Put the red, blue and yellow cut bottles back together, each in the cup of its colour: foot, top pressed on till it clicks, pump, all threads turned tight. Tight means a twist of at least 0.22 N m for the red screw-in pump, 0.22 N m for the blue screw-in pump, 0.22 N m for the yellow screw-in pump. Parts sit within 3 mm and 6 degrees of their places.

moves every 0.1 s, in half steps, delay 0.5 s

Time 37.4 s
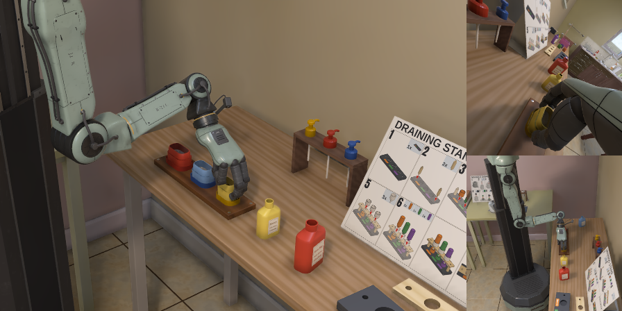C530 R498733625500600500560500420051t520520649i531589650m508590650r487552568e416678585

Rt500505500i500497500m500497500
R498502499t500499500i500501500m500501500
hold
Ri500501500m500501500
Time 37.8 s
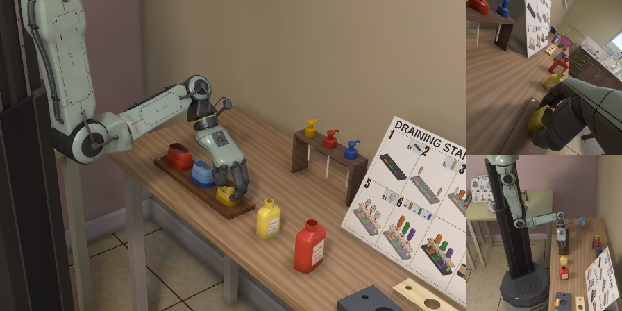C530 R498734625500600500560500420051t519520649i531589650m508590650r487552568e416678585

Rt500499500i500501500m500501500
Rt500497500i500503500m500503500
Rt500494500i499508500m500507500r500498503
Rt500492500i499510500m500509500r500497507
Rt500495500r500497508
Rr500498507
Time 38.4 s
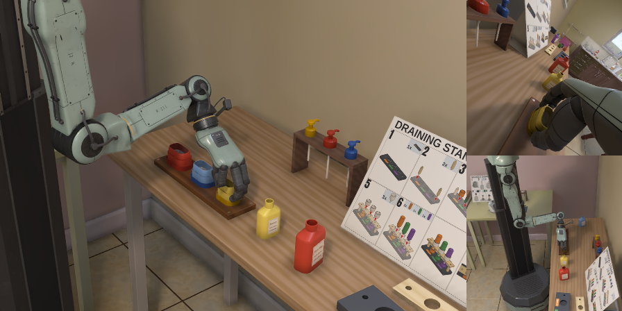C530 R498734625500600500560500420055t519518649i531591650m508592650r487552568e416678585

Rr500499505
R500498500
R500488500r500500502
R501474498
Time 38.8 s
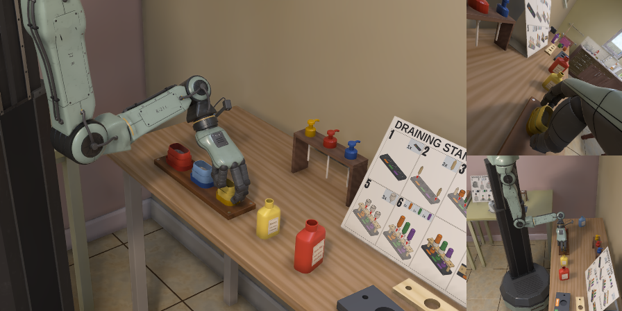C530 R498734625500600500560500420070t519511649i531600650m508600650r487550573e416678585

R502450496
R507430490
R524426472500498500500
R540432449499494502500
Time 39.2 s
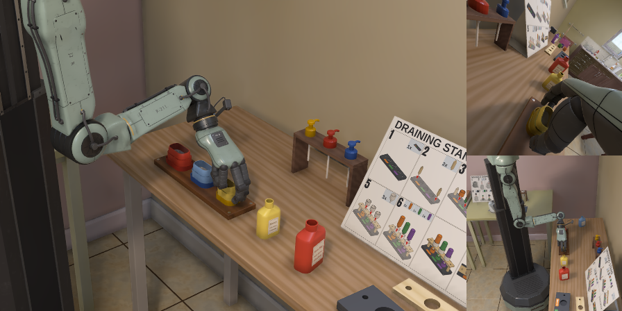C530 R498733625500600500560500420073t519510649i530602650m508602650r487548579e416678585

R550446434499492502500
R557460426500492500500
R560470423498492499500
R561478421498490499500
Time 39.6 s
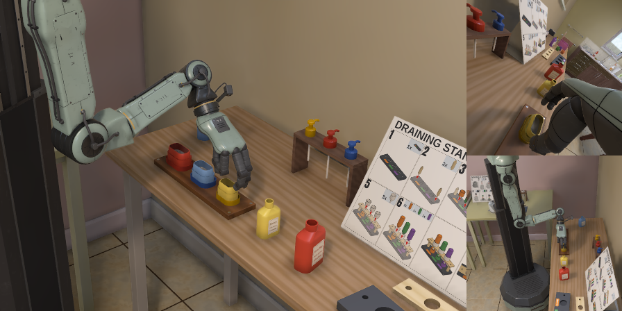C530 R499721623501600500561500420073t519510649i530602650m508602650r487548580e416678585

R564484421499490497500
R565486419499490497500
R563488418498490499500
R562492420499492497500
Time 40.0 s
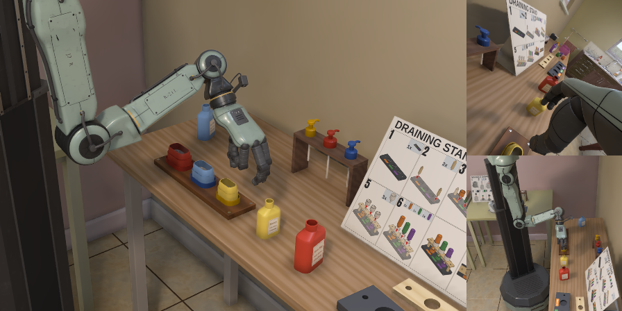C530 R511710608499600501565501424073t519510649i530602650m508602650r487548580e418678585

R564494421499492497500
R564496421498492499500
R559502425498492499500
R551508437497494496500
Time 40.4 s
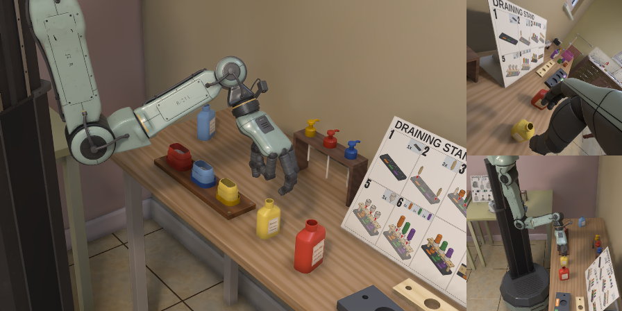C530 R525706591499600501571501430073t519510649i530602650m508602650r487548580e422677584

R536512458
R518514478
R506510492
hold
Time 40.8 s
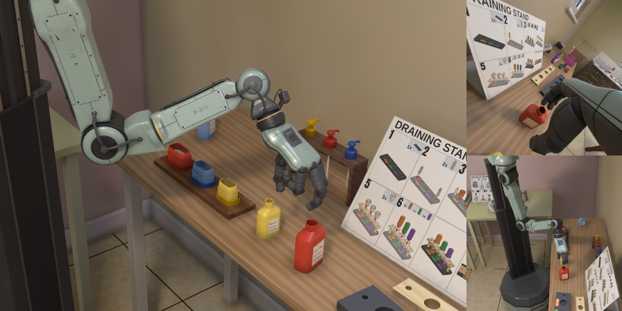C530 R539705573499600501575501434073t519510649i530602650m508602650r487548580e431676583

R500502500500498500500
R502500501
hold
hold
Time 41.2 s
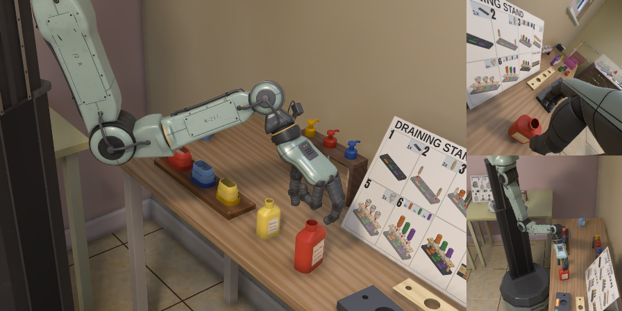C530 R545707565500600500577500436073t519510649i530602650m508602650r487548580e437675581

hold
R500512500t500504500i500498500m500496500
R500526500t500505500i500496500m500495500
R500542500t500505500m500495500
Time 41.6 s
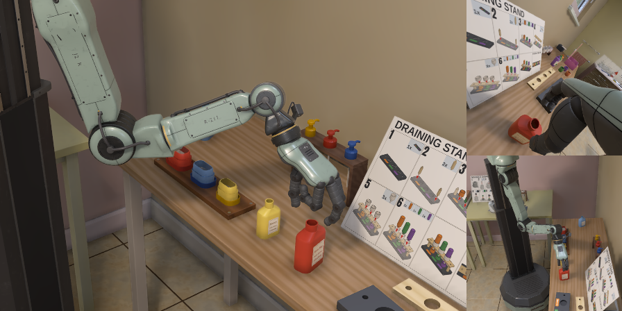C530 R545708565500600500577500437073t519510649i530602650m508602650r487548580e436675581

R500556500t500503500i500496500
R500564500t500503500i500499500m500498500
R498562499t501509499i500496499m500495499r500501498
R498548499t500499500i500499500m500499500r500501500
R499530502t500498500m500501500r500500501
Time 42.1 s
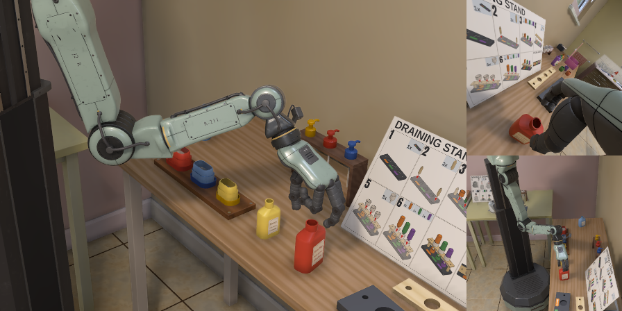C530 R545710565500600500577500437067t519513649i530600650m508599650r487548580e436675581

R499514502
hold
hold
hold
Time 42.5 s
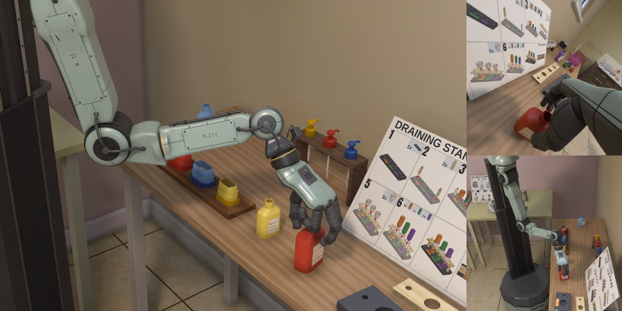C530 R545724565500600500577500437058t520518649i530597650m508595650r487548579e434676581

hold
Rt500504500i500496500m500497500
Rt500505500i500495500m500495500
Rt500505500i500495500m500495500
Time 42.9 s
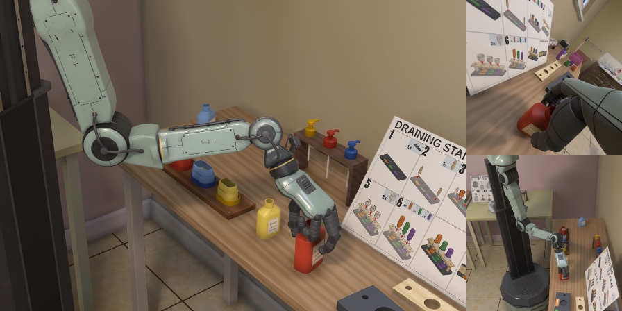C530 R545728565500600500577500437061t519516649i530596650m508596650r487548580e433676581

Rt500504500i500494500m500495500
Rt500504500i500494500m500495500
Ri500494500m500495500
Rt500504500i500494500m500495500
Rt500499500i500493500m500495500
Rt500501500i500498499m500499500
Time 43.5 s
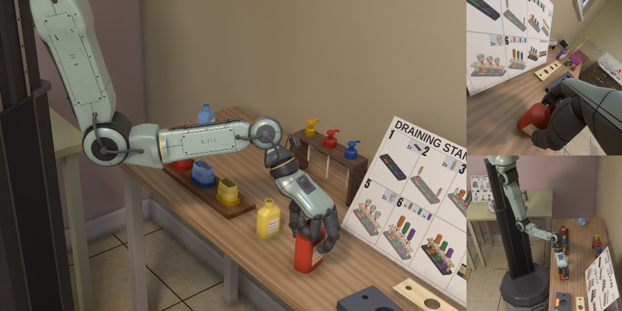C530 R545728565500600500577500437052t520521649i530592650m508591650r487548580e433676581

Rt501517497i499492498m500494498r500500498
Rt503535491i499486496m499488495r500500496
Rt504544485i498479494m499482493
R500492500t504541486m499482493r500500496
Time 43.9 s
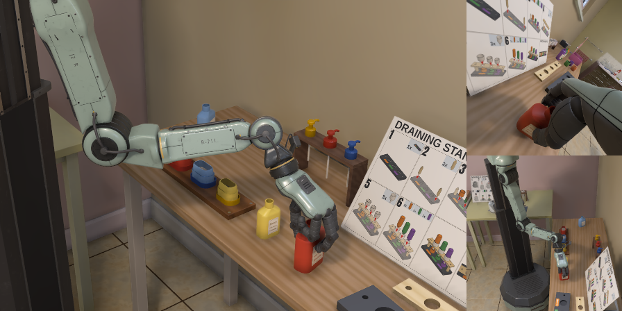C530 R545728565500600500577500437043t520523649i530585651m508586650r487548580e433676581

R500480500t504540486i497476493m499479492r500500497
R497456505r500500497
R492430511500494500500r500501497
R480416526500486500500
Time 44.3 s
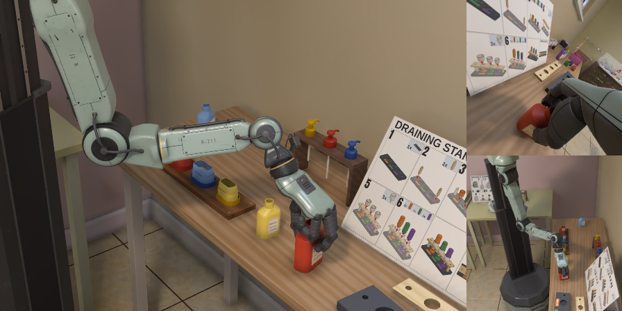C530 R545728565500600500577500437037t520527648i531583650m508583649r487548577e433676581

R464416542500478500500t505541485i498478493r500501497
R454426557499472502500
R445440571501468503500m500481493r500501497
R439456579502466501500
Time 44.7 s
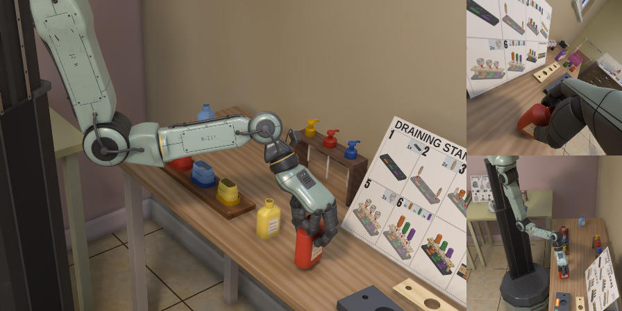C530 R545723565500600500577500436034t519528648i531581650m507582649r487548574e433676581

R434470583502466501500
R432482586501466503500r500501499
R432492586501466503500
R432498586502466501500
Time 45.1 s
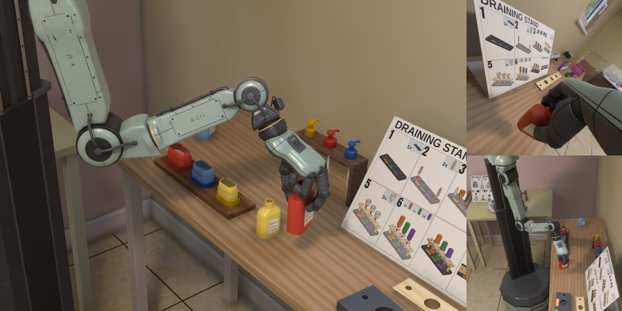C530 R538705574501600499586499449034t519528648i531581650m507582649r487550570e428677581

R431504588502466501500
R430508587501466503500
R430512587501466503500
R431514588504468502500
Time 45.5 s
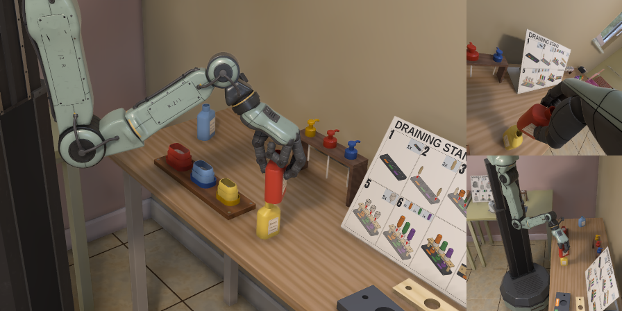C530 R524697592501600499596499472034t519528648i532581650m509582650r487551568e417678582

R433514589504468502500
R432516586502466501500
R432516586502466501500t506540485
R431516588501466503500
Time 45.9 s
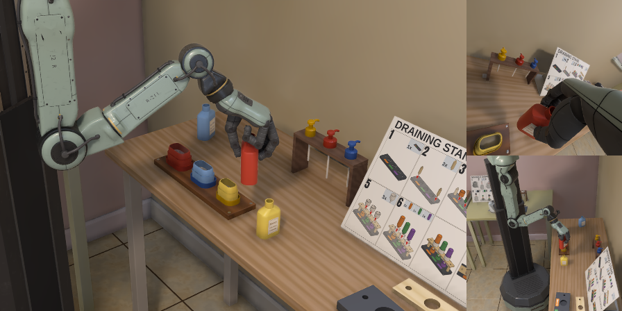C530 R509697611501600499600499498034t519528648i532581650m509582650r487551568e407678578

R431516588501466503500
R431516588504466502500
R431516588504466502500
R433514585502470501500
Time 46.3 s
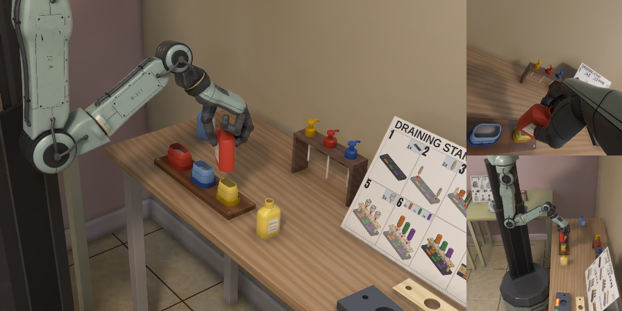C530 R494700630501600499597499522034t519528648i532581650m509582650r487551568e401677573

R438514580501478503500
R450512566501488503500
R465508545502494501500
R481504524
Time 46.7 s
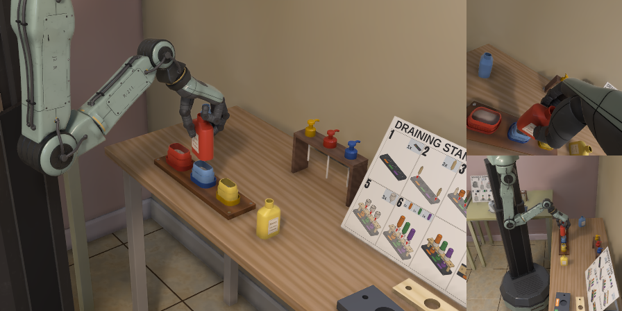C530 R479703649501600499589500546034t520528648i532581650m509582650r487551568e403677569

R494502508
hold
R500500500
hold
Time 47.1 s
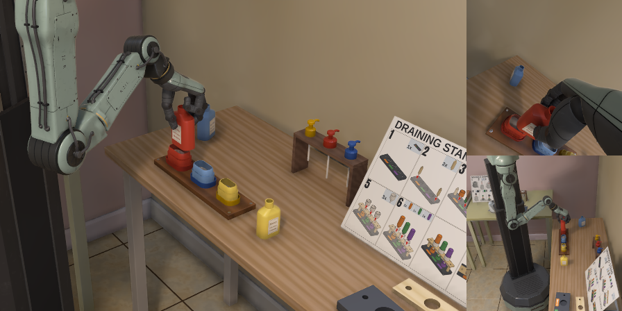C530 R466706666501600499580500560034t520528648i532581650m509582650r487551568e408677572

hold
R500512500
R500524500t506543485m498480492
R500528500
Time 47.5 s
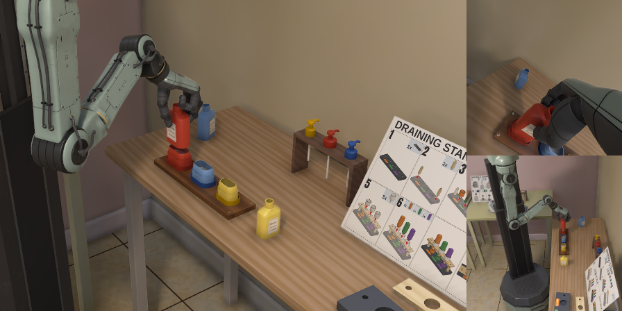C530 R463706669500600500579500561036t520527648i532581650m509582650r487551568e409678573

R502526501502498501500
R501526498
R501524498500500500500
R500520500
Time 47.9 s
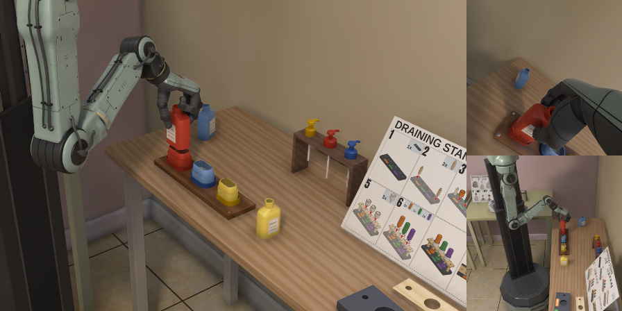C530 R463709669500600500579500561037t520526648i532582650m509582650r487551568e408677572

R499520502
R498526499
R498534499t503544485
R500542500
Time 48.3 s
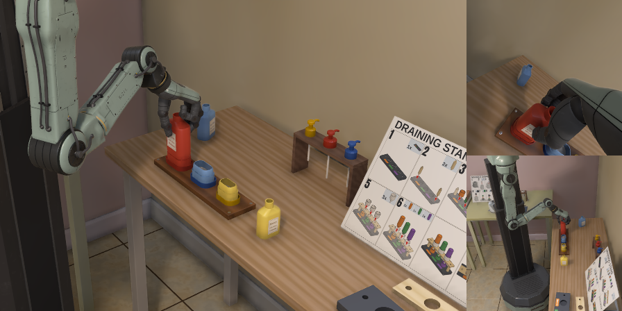C530 R464714669500600500579500562038t521525649i531582650m508582650r487551568e408677571

R501546498
R499546497
hold
hold
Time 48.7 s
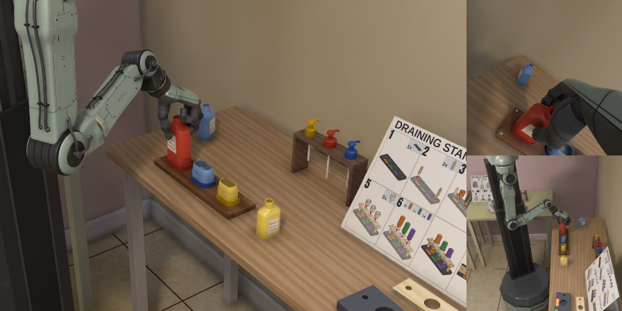C530 R464716669500600501579499561038t521525649i531582650m508582649r487551568e408677571

R497538496
R497528496
R497516496
R497504496
R497496496
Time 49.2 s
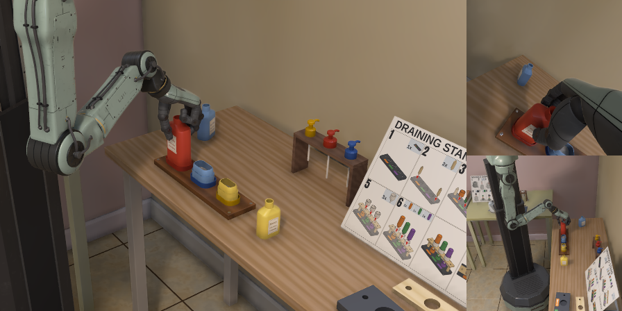C530 R464716670500600502579499561038t520524648i531581650m507582649r487551568e408677571

R499490497
R499488497
hold
hold
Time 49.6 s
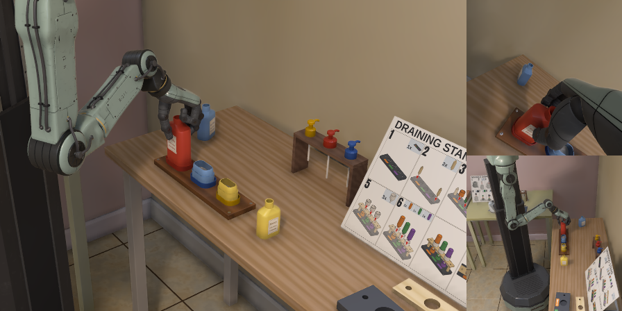C530 R464716670500600501579500561038t520525648i531582650m507582649r487551568e408677571

hold
R500504500
R500508500
R500510500
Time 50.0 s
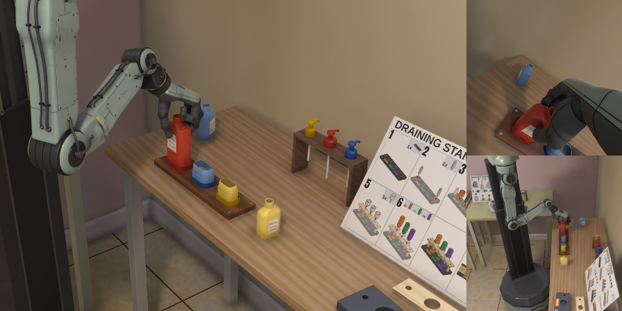C530 R464714669500600500579500561038t520524649i531582650m507582650r487551568e408677571

R500508500
R500504500
hold
hold
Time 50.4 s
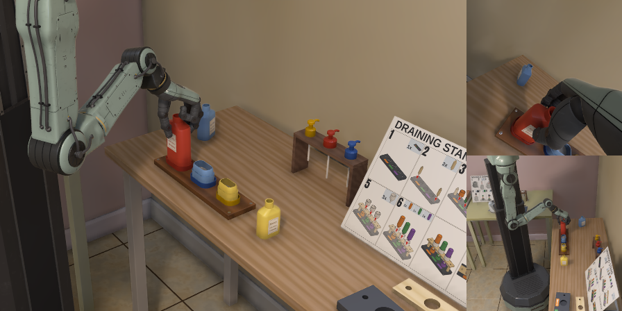C530 R464715669500600500579500561038t520525649i531582650m507582650r487551568e408677571

Rt502523495i498489497m500490497
Rt501500500i500499500m500499500
Rt500499500i500501500m500501500
hold
Rt500501500i500501500m500501500
Rt500500499i500501500m500501500
Rt500496500i500505500m500505500r500500501
